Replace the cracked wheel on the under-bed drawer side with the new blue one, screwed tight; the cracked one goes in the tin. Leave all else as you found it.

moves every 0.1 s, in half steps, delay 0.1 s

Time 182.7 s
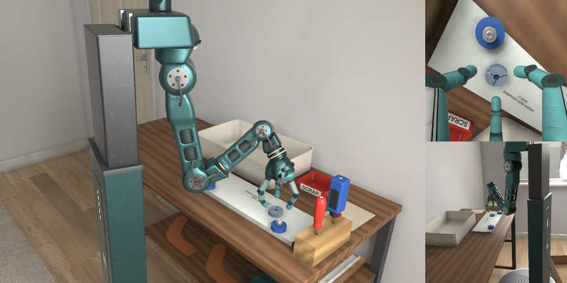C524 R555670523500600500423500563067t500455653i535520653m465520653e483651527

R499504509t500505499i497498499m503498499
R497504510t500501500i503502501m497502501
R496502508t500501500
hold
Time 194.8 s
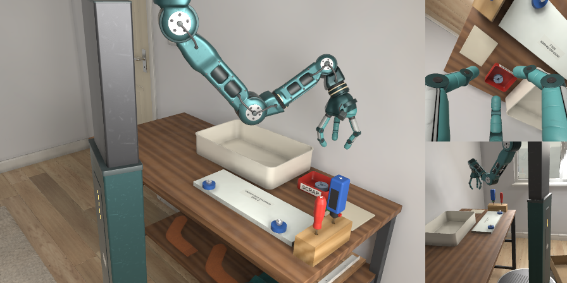C524 R600622534500600501431499572063t500460652i534520653m466520653e524594534

R480484380499544498500
R479490383499544498500
R481496390499542498500
R482512411499540498500
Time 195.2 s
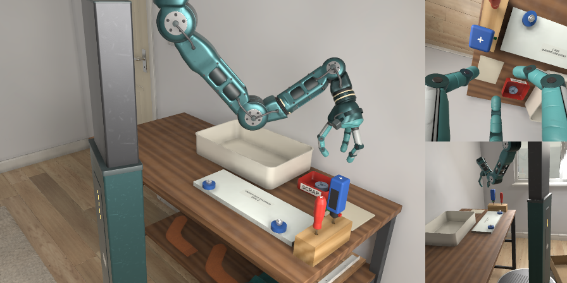C524 R596620509500600500458500591063t500460652i534520653m466520653e525594524

R487524437500534500500
R491520467498520501500
R494508489497508499500
hold
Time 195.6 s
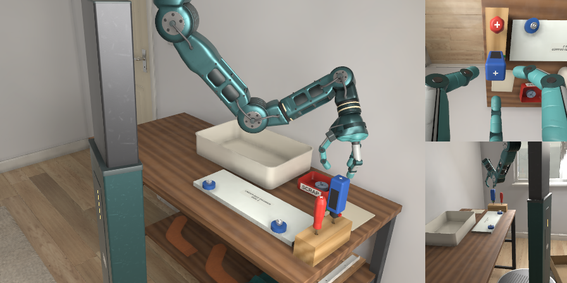C524 R594623495500600500481500598063t500460652i534520653m466520653e525593517

hold
hold
hold
R497526497
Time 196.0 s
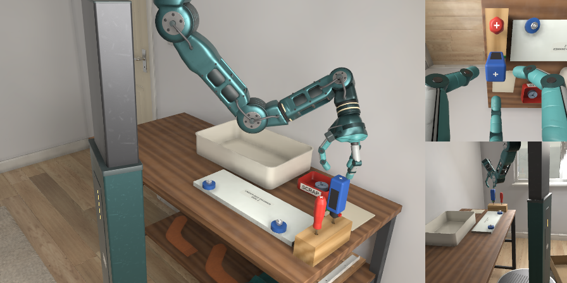C524 R594624495500600499481501598063t500460652i534520653m466520653e525594518

R499556496
R497566497
R497560497501500497500
R497550497
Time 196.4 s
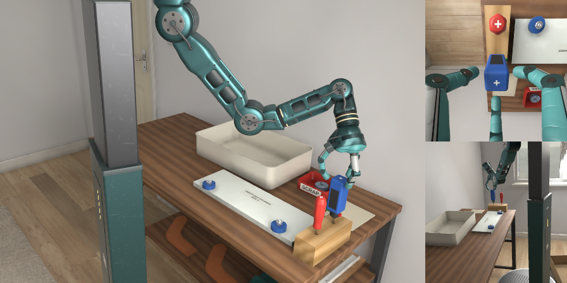C524 R594633495500600500481500598063t500460652i534520653m466520653e522596518

R497538497
R497528499
R497520499
R497508499
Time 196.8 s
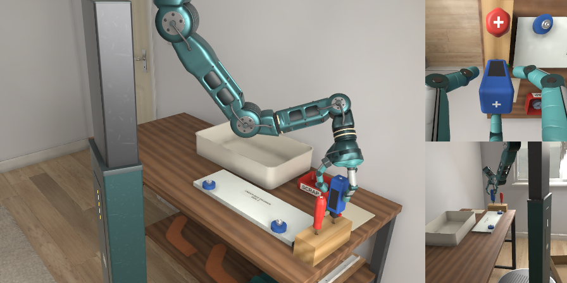C524 R594643495500600500481500598063t500460652i534520653m466520653e520598518

hold
hold
Rt500502500i497499500m503498500
Rt500505500i496497500m505497500
hold
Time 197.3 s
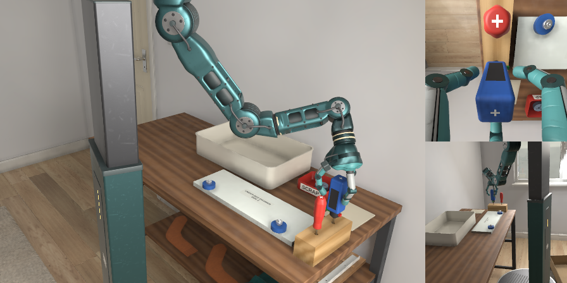C524 R594645495500600500481500598062t500460652i534520653m466520653e519598518

Rt500505500i496497500m505497500
Rt500504500i496497500m505497500
Rt500504500i496497500
Rt500504500i496497500m505497500
